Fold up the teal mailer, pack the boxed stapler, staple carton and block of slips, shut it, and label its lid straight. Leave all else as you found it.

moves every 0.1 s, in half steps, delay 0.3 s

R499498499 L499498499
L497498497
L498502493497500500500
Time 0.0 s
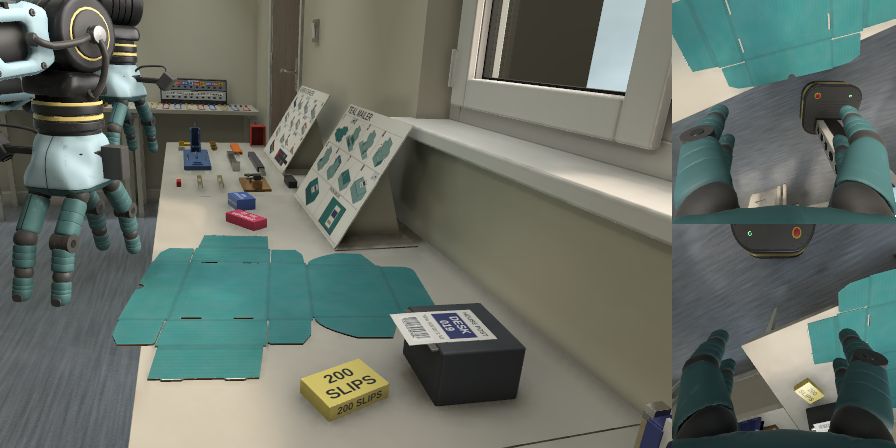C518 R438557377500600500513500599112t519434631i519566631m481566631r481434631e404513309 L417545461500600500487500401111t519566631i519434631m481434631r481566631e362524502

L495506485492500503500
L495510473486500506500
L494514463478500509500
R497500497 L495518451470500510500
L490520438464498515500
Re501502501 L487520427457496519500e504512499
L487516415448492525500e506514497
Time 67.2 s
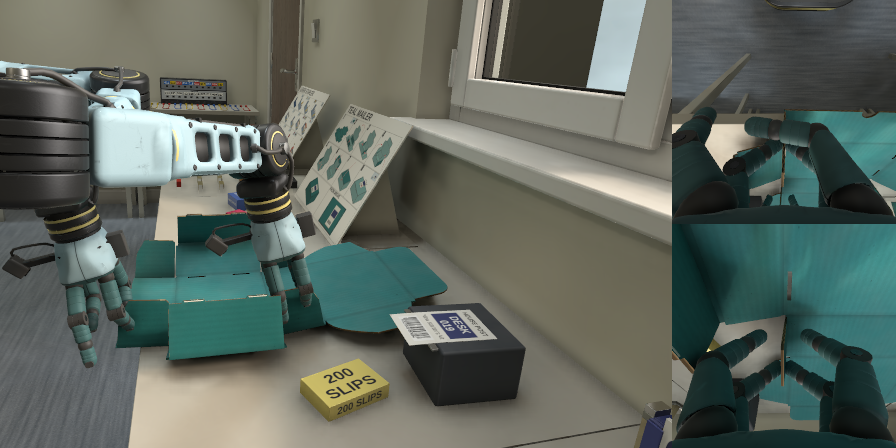C518 R488587421523597506474500597034t519475631i519525631m481507626r481492626e441522350 L431592407523597507474500597034t519475604i519425624m481493627r481507626e410526478

R465494494497498509500e500494494
R466496492497500509500e500494494
R465500494497500509500e498492493
R465504494496500510500
R466506492496500510500
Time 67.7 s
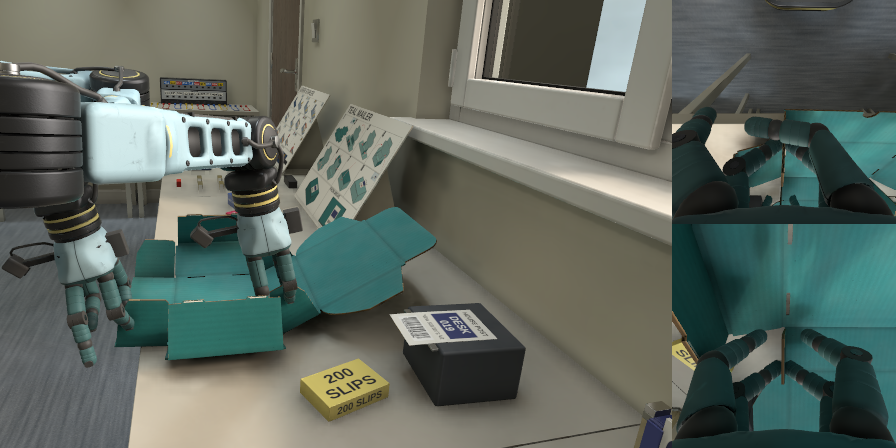C518 R482586420518598505474500596034t519475631i519525631m481506625r481492626e441521348 L431592407523597507474500597034t519475604i519425624m481493626r481507626e410526478

R469508492497500511500
R469510492499500510500
R470512494497500509500
R473514493497500509500 L503498503500500497500
R473516493497500509500 L507496504501500496500
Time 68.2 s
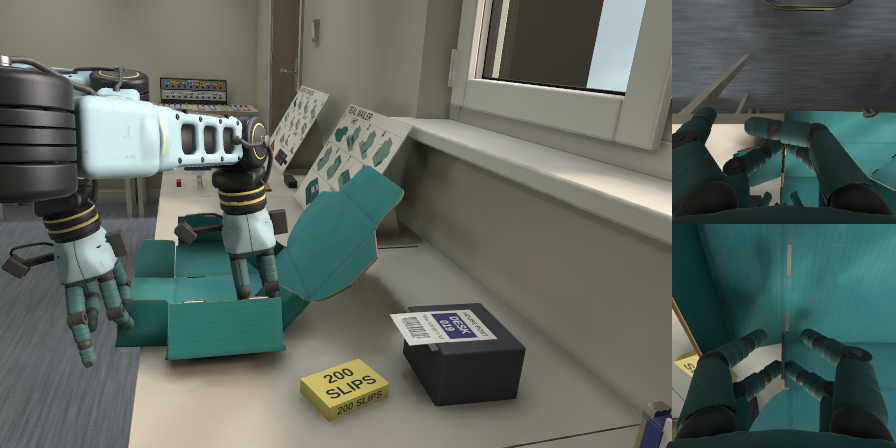C518 R476586418512599503474500596034t519475631i519525631m481506625r481492626e441520346 L431592407523597507474500597034t519475604i519425624m481493626r481507626e410527478

R474520495497500509500 L511492505503500491500e500484503
R477522495497500509500 L516488507504500487500
R482522496497500509500 L520484508504500484500
R484520496 L523484508504500482500
R487514499 L523484508504500482500
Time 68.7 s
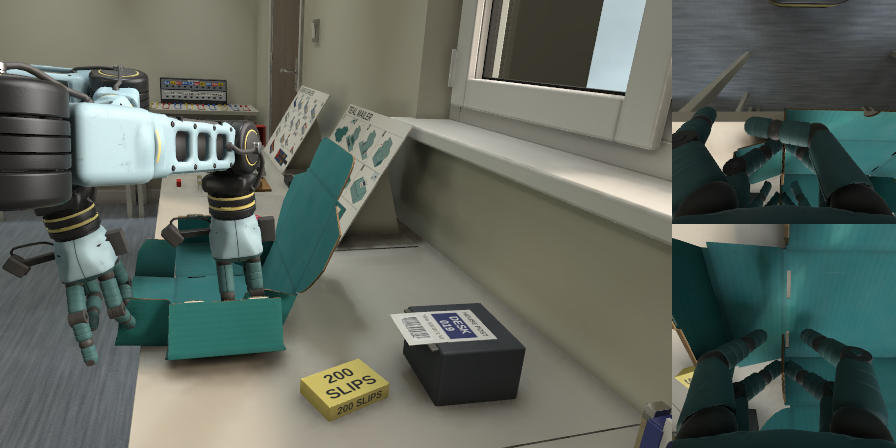C518 R471588417507600502474500596034t519475631i519525631m481506625r481492626e441521345 L432591407525596507474500597034t519475604i519425624m481493626r481507626e410526478

R492508500 L524486509505500480500
L527488509505500480500
L528490511505498480500
R494502500 L531492511505498480500
L531494511505500480500
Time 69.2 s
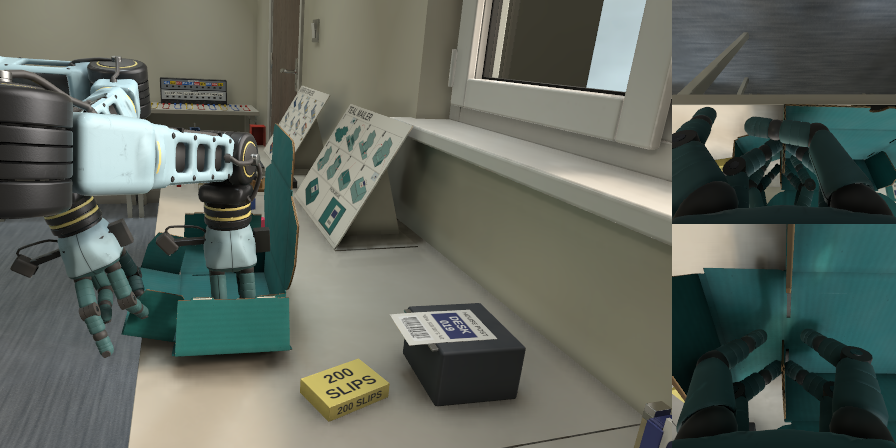C518 R469591416504600501474500596034t519475631i519525631m481506625r481492626e441522345 L436588408536593510474500597034t519475604i519425624m481493626r481507626e410522478

L531498511505500480500
L527500509505500483500
L519500507
hold
hold
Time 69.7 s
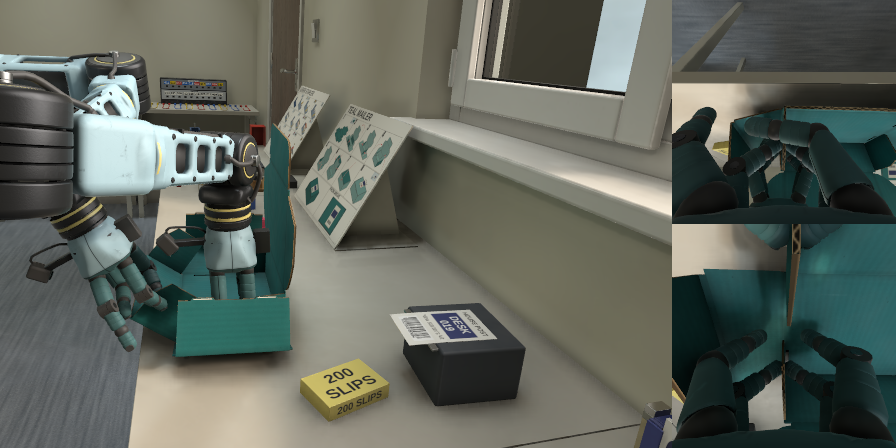C518 R469591416504600501474500596034t519475631i519525631m481506625r481492626e441522345 L442587410548587513474500597034t519475604i519425624m481493626r481507626e410520477

hold
hold
Li500495498m500493500r500494501
Lm500491502
Li500495498m500486504
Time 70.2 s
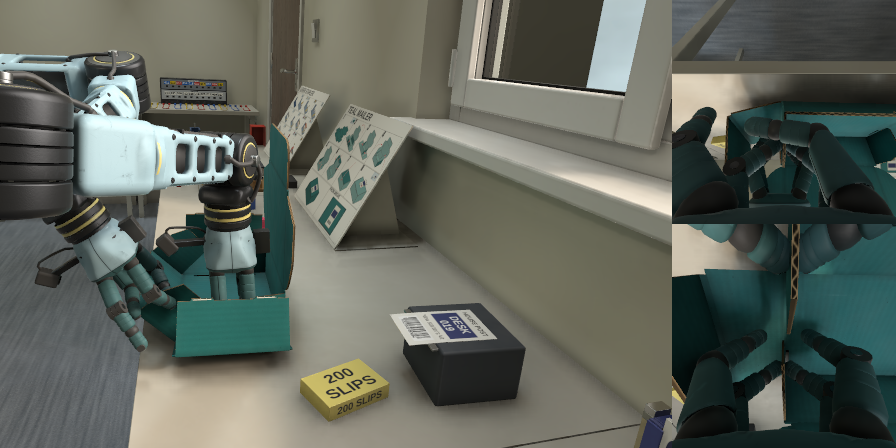C518 R469592416504600501474500596034t519475631i519525631m481506625r481492626e441522345 L445587411552584514474500596034t519475604i519425624m481493626r481507626e410520476

Li500496498m500486504r500494500
Li500496498m500486503r500494500
Li500496498m500487502
Lt500502501i500496498m500489500r500498499
Lt500502502i500496498m500490499r500502499
